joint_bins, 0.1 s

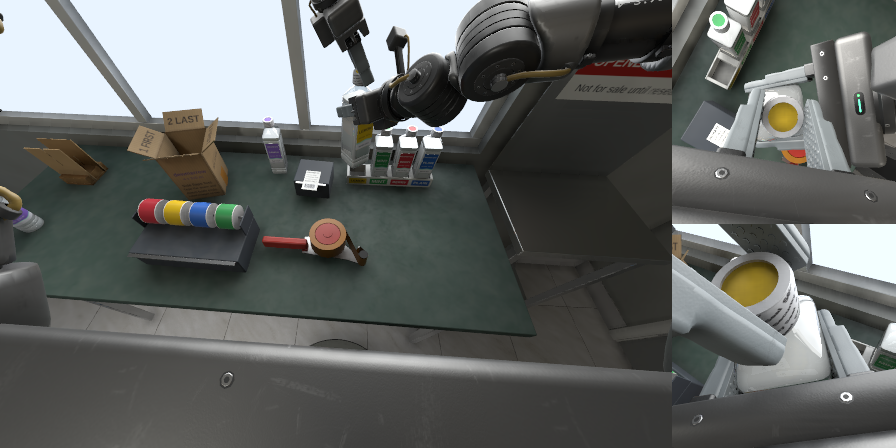R joints 116 23 -109 114 -36 -30 -41, 612 -3 1152, 69 52 -50, 60 -80 -1, 53. L joints 130 8 -115 77 -45 41 -76, 600 -17 1227, 13 -45 -88, -96 -27 0, 33. Torso joints 741. Base. Camera 122 4 1424, 56 4 -83, 6 -100 0

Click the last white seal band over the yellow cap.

128 128 128 128 128 128 128 101 127 128 128 129 129 126 128 54 128 128 128 128
